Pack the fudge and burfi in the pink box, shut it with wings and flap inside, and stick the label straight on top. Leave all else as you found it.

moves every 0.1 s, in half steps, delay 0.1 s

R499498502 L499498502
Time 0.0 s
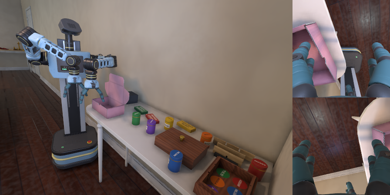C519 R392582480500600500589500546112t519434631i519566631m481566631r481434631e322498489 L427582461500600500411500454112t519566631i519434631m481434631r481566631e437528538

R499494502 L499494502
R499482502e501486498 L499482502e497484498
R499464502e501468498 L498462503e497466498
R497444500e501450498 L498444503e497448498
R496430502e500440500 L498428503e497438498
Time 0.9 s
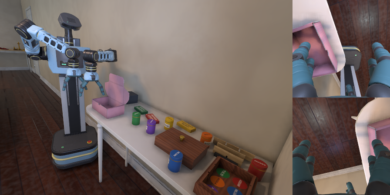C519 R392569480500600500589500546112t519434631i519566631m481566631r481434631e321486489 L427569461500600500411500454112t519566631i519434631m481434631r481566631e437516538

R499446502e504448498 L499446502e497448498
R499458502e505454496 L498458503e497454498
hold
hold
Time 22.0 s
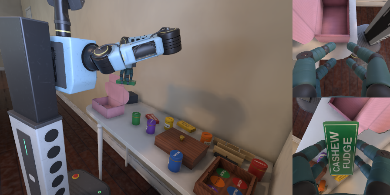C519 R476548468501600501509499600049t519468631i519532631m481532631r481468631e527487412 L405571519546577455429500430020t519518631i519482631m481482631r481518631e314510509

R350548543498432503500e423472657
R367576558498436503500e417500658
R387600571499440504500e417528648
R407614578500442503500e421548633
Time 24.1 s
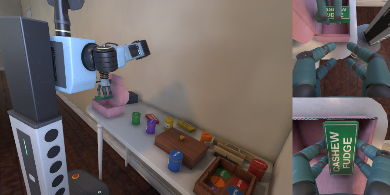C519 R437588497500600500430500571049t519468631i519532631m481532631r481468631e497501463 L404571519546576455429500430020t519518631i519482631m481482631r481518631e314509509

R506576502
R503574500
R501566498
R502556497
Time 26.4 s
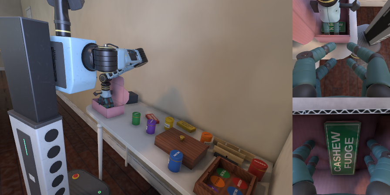C519 R438608498500600500430500571099t519442631i519557631m481558631r481443631e495512465 L404571519546576455429500430020t519518631i519482631m481482631r481518631e314510509

R506438489e516458489
R505412484m500501500e519442484
R512394471m500498501
R520384460
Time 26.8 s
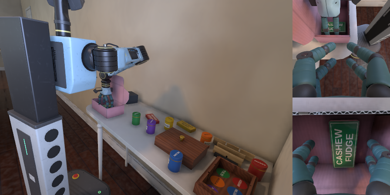C519 R439599497500600501430499571099t519442631i519557631m481560631r481442631e498504463 L404571519546576454429500430020t519518631i519482631m481482631r481518631e314510509

R537394440496500502500m500498500
R564416418492500507500
R588444399487500510500m500499500e601468398
R603466385485500514500e609484377
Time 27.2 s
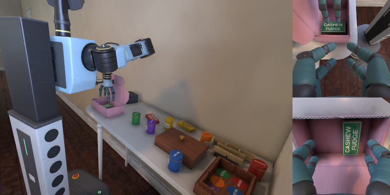C519 R443585490499600500430499571099t519442631i519557631m481558631r481442631e505497457 L404571519546576454429500430020t519518631i519482631m481482631r481518631e314510509

R611480378485500514500e605496359
R617488377483500512500e601510341
R620492380483502512500e589524324
R622494384483504512500e573544310
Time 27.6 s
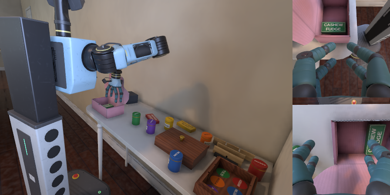C519 R460580473491599493430499571099t519442631i519557631m481558631r481442631e522495436 L404571519546576454429500430020t519518631i519482631m481482631r481518631e314510509

R626494392484506511500e553566300
R633496399486506509500e527580300
R635496416488514506500
R631498438490530500500
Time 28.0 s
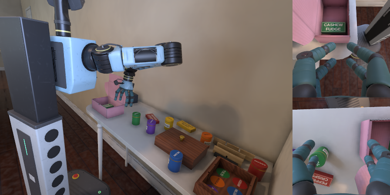C519 R479579457485598487432499573099t519442631i519557631m481557631r481442631e532504405 L404571519546576455429500430020t519518631i519482631m481482631r481518631e314510509

R622498461492548494500
R613498479496566489500
R612498494498576483500
R619496501499582482500
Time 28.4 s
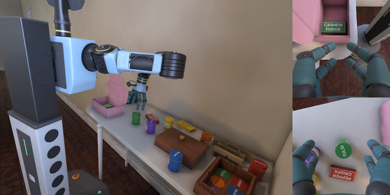C519 R498578449482597487448502585099t519442631i519557631m481557631r481442631e530512384 L405571519546577455429500430020t519518631i519482631m481482631r481518631e314510509

R627496507500584480500
R633496509500586480500
R633498512503586480500
R629498511503588480500
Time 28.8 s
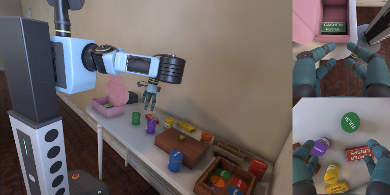C519 R516578451486599494488505599099t519442631i519557631m481557631r481442631e528514378 L405571519546577455429500430020t519518631i519482631m481482631r481518631e314510509

R620498510503588480500
R607498507500586480500
R604500505500580483500
R608506503501568486500
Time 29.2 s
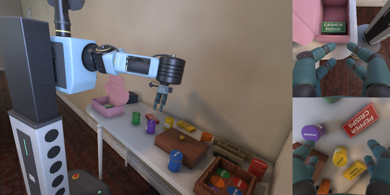C519 R535578453494600499534503594099t519442631i519557631m481557631r481442631e528514378 L405571519546577455429500430020t519518631i519482631m481482631r481518631e314510509

R618512499502558491500
R626520492499552494500
R627528487500550497500
R621532485500550497500
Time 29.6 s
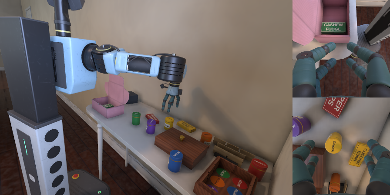C519 R552579453499600500563501577099t519442631i519557631m481557631r481442631e529513381 L405571519546577455429500430020t519518631i519482631m481482631r481518631e314510509

R606540485501542496500
R586550485501528496500
R562546487
R537532490500506497500
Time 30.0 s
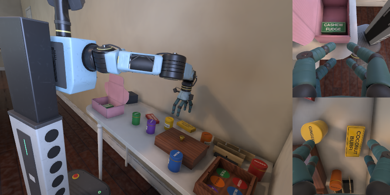C519 R569585451499600500579501561099t519442631i519557631m481557631r481442631e531513387 L405571519546577455429500430020t519518631i519482631m481482631r481518631e314510509

hold
R505506496
R501502498
hold
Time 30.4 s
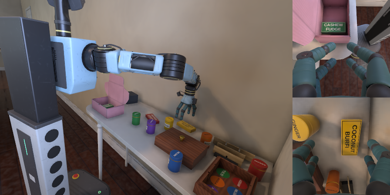C519 R574589450500600500581500559099t519442631i519557631m481557631r481442631e532513390 L405571519546577455429500430020t519518631i519482631m481482631r481518631e314510509

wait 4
R496498499
hold
hold
R497498500
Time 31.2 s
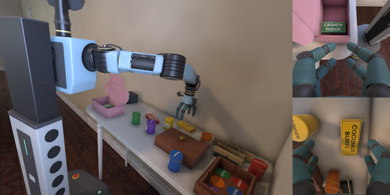C519 R574589451500600500581500559099t519442631i519557631m481557631r481442631e532513390 L405571519546577455429500430020t519518631i519482631m481482631r481518631e314510509

hold
hold
R506522502
R514546505e508502533
R518566506e506504545
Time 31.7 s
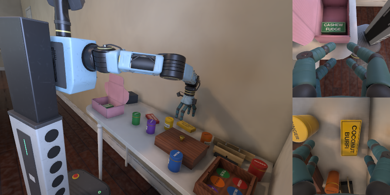C519 R575592451500600500581500559099t519442631i519557631m481557631r481442631e532513392 L405571519546577455429500430020t519518631i519482631m481482631r481518631e314510509

R516572505
R510568503
R503562500
R500552500
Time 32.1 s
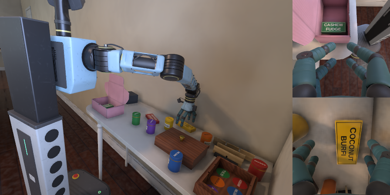C519 R577601452500600499581501559099t519442631i519557631m481557631r481442631e533514397 L405571519546577455429500430020t519518631i519482631m481482631r481518631e314509509

R498544499
R498530499
L498500499
hold
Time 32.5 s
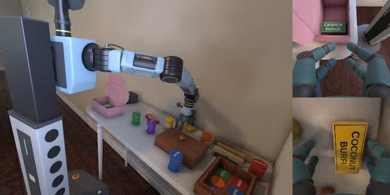C519 R577608452500600500581500559099t519442631i519557631m481557631r481442631e533517401 L405571519546577455429500430020t519518631i519482631m481482631r481518631e314509509

R498500499502500501500
hold
hold
hold
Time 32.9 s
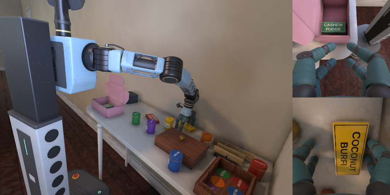C519 R577609452500600500581500559099t519442631i519557631m481557631r481442631e533517401 L405571519546577455429500430020t519518631i519482631m481482631r481518631e314509509

Rt500504500i500496500m500496500r500504500
hold
Rt500504500i500496500m500496500r500504500
Rt500504500i500496500m500496500r500504500
Rt500504500i500496500m500496500r500504500
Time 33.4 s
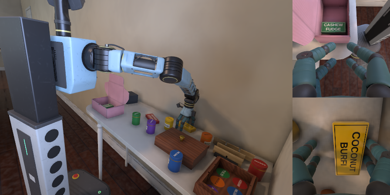C519 R577609452500600500581500559089t519447631i519553631m481553631r481447631e533517401 L405571519546577455429500430020t519518631i519482631m481482631r481518631e314509509

Rt500504500i500496500m500496500r500504500
Rt500504500i500496500m500496500r500504500
Rt500504500i500496500m500496500r500504500
Rt500504500i500496500m500496500r500504500
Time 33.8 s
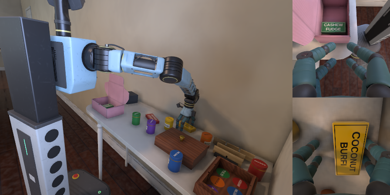C519 R577609452500600500581500559080t519452631i519549631m481549631r481451631e533517401 L405571519546577455429500430020t519518631i519482631m481482631r481518631e314509509

Rt500504500i500496500m500495500r500504500
Rt500504500i500496500r500504500
Rt500505500i500495500m500495500r500504500
Rt500505500i500495500m500495500r500505500
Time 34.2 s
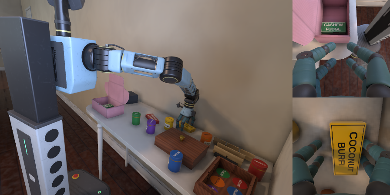C519 R577609452499600500581500559071t519458631i519544631m481544631r481456631e533517401 L405571519546577455429500430020t519518631i519482631m481482631r481518631e314509509

Rt500505500i500495500m500495500r500505500
Rt500505500i500495500m500495500r500505500
Rt500505500i500495500m500495500r500505500
Rt500505500i500495500m500495500r500505500
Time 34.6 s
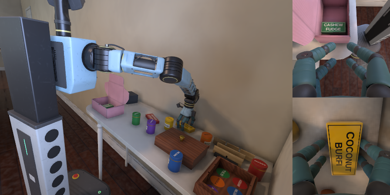C519 R577609452499600500581500559061t519463631i519540631m481540631r481461631e533517401 L405571519546577455429500430020t519518631i519482631m481482631r481518631e314509509

Rt500505500i500495500m500495500r500505500
Rt500505500i500495500m500495500r500505500
Rt500502500i500495500m500495500r500505500
Rt500500499i500501500m500501500r500505500
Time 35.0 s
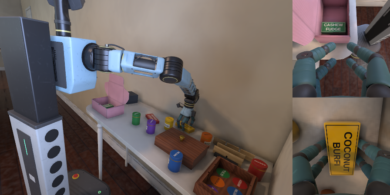C519 R577609452499600500581500559052t519468631i519536631m481535631r481466631e533517401 L405571519546577455429500430020t519518631i519482631m481482631r481518631e314509509

Rt500502500i500498500m500498500r500502500
Rt500506499i500492499m500492499r500507499
Rt500510499i500485498m500485498r500512498
Rt500511498i500483497m500483497r500515497
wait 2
R495472496
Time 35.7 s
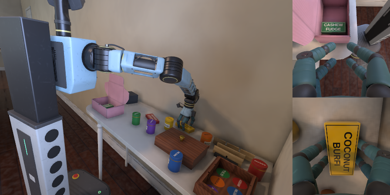C519 R577609452499600500581500559049t519469631i519534631m481534631r481468631e533517401 L405571519546577455429500430020t519518631i519482631m481482631r481518631e314509509

R492444494
R484414491
R477396488
R458384486
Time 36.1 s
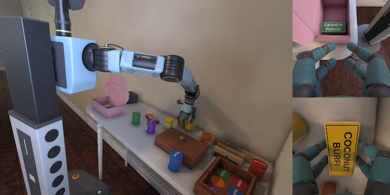C519 R576601451500600500581500559049t519469631i519534631m481534631r481468631e533515397 L405571519546577455429500430020t519518631i519482631m481482631r481518631e314509509

R438382489500496500500
R414402495500476500500
R390426503498454499500
R367450511498436499500
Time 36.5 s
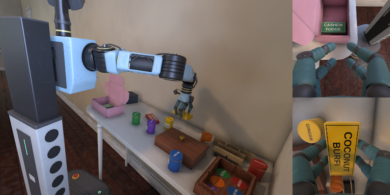C519 R567585450500600501577499563049t519469631i519534631m481534631r481468631e530513385 L405571519546577455429500430020t519518631i519482631m481482631r481518631e314509509

R350466513499430502500
R344478511499428504500
R346486505500426507500
R358494496498422513500
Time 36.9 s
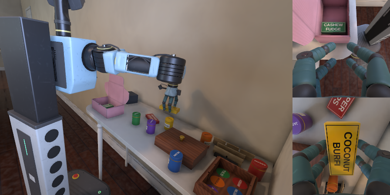C519 R545579452500600500550500587049t519469631i519534631m481534631r481468631e528514378 L405571519545577454429500430020t519518631i519482631m481482631r481518631e314509509

R368498489497418518500
R371500486494416521500
R366502482493414522500
R360502480492414524500
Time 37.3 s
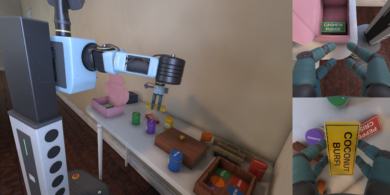C519 R525579451493600497510503599049t519469631i519534631m481534631r481468631e527514376 L405571519546577455429500430020t519518631i519482631m481482631r481518631e314509509

R357504481494414525500
R365502484494414525500
R372502487495416524500
R375502497496424519500e521484576 Le503500500
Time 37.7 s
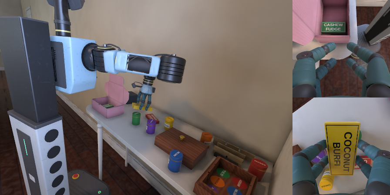C519 R504580448485598489465505594049t519469631i519534631m481534631r481468631e529514380 L405571519546577455429500430020t519518631i519482631m481482631r481518631e314509509

R373504510499434514500e523482597
R366504532502452507500e521474633
R359506555507468500500e511470666 Le500498500
R358506576512480494500
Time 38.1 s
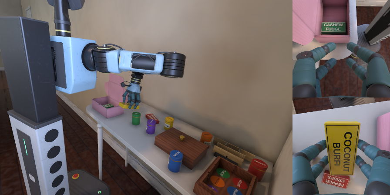C519 R485580451484597483436503577049t519469631i519534631m481534631r481468631e532512393 L405571519545577455429500430020t519518631i519482631m481482631r481518631e314510509

R361506589516484492500
R369508595518488489500
R381510596520492487500e437488678
R393512593522496484500e423488660
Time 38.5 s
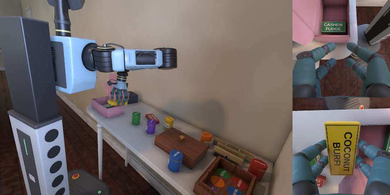C519 R465581465491599489430502571049t519469631i519534631m481534631r481468631e530508422 L405571519545577455429500430020t519518631i519482631m481482631r481518631e314509509

R404514588522500484500
R416516579517500488500
R428516566
R450512543
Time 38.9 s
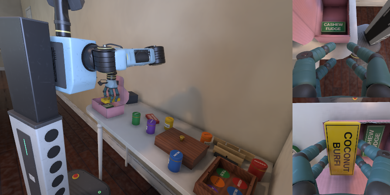C519 R451584478500600498429502571049t519469631i519534631m481534631r481468631e518506445 L404571519546577455429500430020t519518631i519482631m481482631r481518631e314510509

hold
R488502509
hold
R498498499502500501500
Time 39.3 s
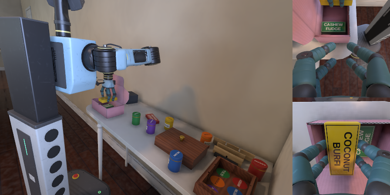C519 R447585483501600499429501571049t519469631i519534631m481534631r481468631e513507452 L404571519546577455429500430020t519518631i519482631m481482631r481518631e314510509

hold
R501502498
R514512505
R524526511502498501500
R528542513
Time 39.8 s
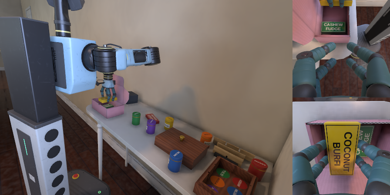C519 R447586483500600500429500571049t519469631i519534631m481534631r481468631e513508452 L404571519546576455429500430020t519518631i519482631m481482631r481518631e314510509

R523556512
R512568507
R506576502e489532512
R501574498e490534510
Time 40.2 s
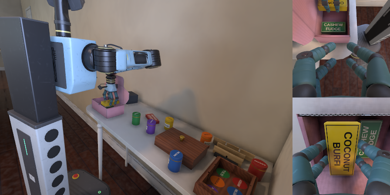C519 R451593485500600500429500570049t519469631i519534631m481534631r481468631e514512451 L404571519546577455429500430020t519518631i519482631m481482631r481518631e314510509

R501568498e486530512
R501558496e488530509
R502546497
R502528497
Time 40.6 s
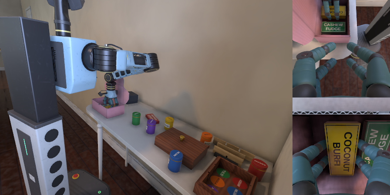C519 R451605486500600500429500570049t519469631i519534631m481534631r481468631e512518453 L404571519546576455429500430020t519518631i519482631m481482631r481518631e314509509

R501514498
hold
hold
hold
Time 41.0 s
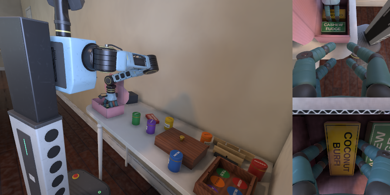C519 R451608486500600500429500570049t519469631i519534631m481534631r481468631e511519453 L404571519546576455429500430020t519518631i519482631m481482631r481518631e314510509

hold
hold
R502500497
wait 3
Rt500505499i500492499m500492499r500507499
Rt500499500i500499500m500499500r500499500
Rt500498500i500502500m500502500r500498500
Rt500496500i500504500m500504500r500496500
hold
Rr500498500
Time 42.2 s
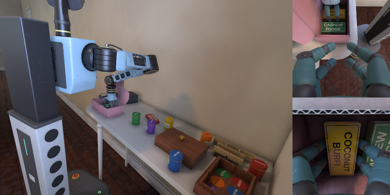C519 R451608486500600500429500570056t519466631i519537631m481537631r481465631e512519453 L404571519546576455429500430020t519518631i519482631m481482631r481518631e314510509

R500490497
R498472499
R496450499
R494430498t500499500i500498500m500499500r500499500
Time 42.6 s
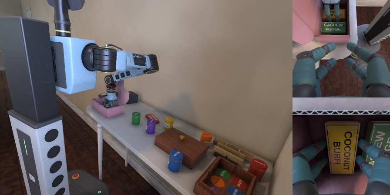C519 R451606485500600500429500570058t519464631i519539631m481538631r481464631e512518453 L404571519546576455429500430020t519518631i519482631m481482631r481518631e314510509

R492410494
R490396490
R490406490m500499500
R493436492
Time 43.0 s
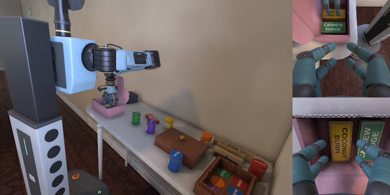C519 R449593485500600501429499570057t519464631i519537631m481538631r481464631e513513452 L404571519546576454429500430020t519518631i519482631m481482631r481518631e314510509

hold
hold
hold
R501498498
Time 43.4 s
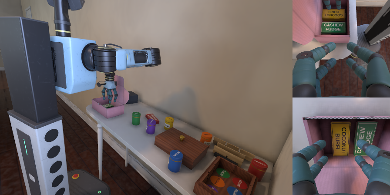C519 R449587485500600500429500570057t519464631i519537631m481537631r481464631e514509451 L404571519546576455429500430020t519518631i519482631m481482631r481518631e314510509

hold
B498503497
B492512488
B483526476
B476538464
